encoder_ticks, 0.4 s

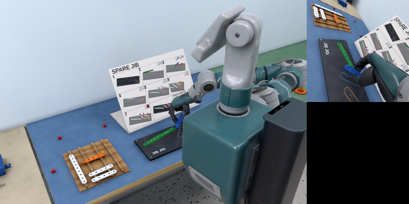R joints 65 81 -78 129 66 -48 22, 435 -212 879, 0 0 -100, 85 53 0, 14, tips 16 32 125, 24 61 126, 6 61 125, -10 41 59, -21 41 54. Torso joints 645. Base. Camera -286 535 1615, 65 -54 -53, -65 -76 -2
2788,2971,1166,3513,2804,1503,2294,14,16,32,125,24,61,126,6,61,125,-10,41,59,-21,41,54,645,0,0,2048

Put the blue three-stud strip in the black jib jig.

2733,2976,1136,3471,2786,1579,2243,0,17,39,123,23,57,125,6,58,124,-10,41,59,-21,41,53,645,0,0,2048
